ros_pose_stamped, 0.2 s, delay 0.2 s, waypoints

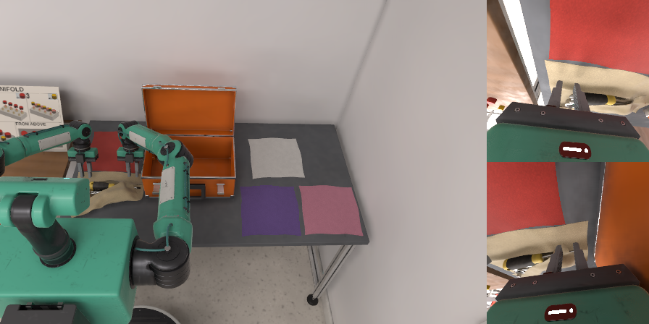R 650 -3 40, -42 0 -91, 0 -100 0, 22. L 647 200 31, -43 0 -90, 0 -100 0, 22. Base. Camera -331 -364 1329, 64 -8 -77, -3 -100 8
right_pose: {position: {x: 0.6495, y: -0.0029, z: 0.0396}, orientation: {x: -0.977, y: 0.001, z: 0.213, w: 0.002}}
right_gripper: {position: 0.0223}
left_pose: {position: {x: 0.6472, y: 0.2004, z: 0.0311}, orientation: {x: 0.976, y: -0.002, z: -0.219, w: 0.001}}
left_gripper: {position: 0.0225}
base: {forward: 0.0000, left: 0.0000, turn_left: 0.000}

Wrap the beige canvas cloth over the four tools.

right_pose: {position: {x: 0.6492, y: -0.0028, z: 0.0396}, orientation: {x: -0.977, y: 0.001, z: 0.212, w: 0.002}}
left_pose: {position: {x: 0.6494, y: 0.2004, z: 0.0331}, orientation: {x: 0.976, y: -0.002, z: -0.219, w: 0.000}}
base: {forward: -0.0007, left: 0.0007, turn_left: 0.000}
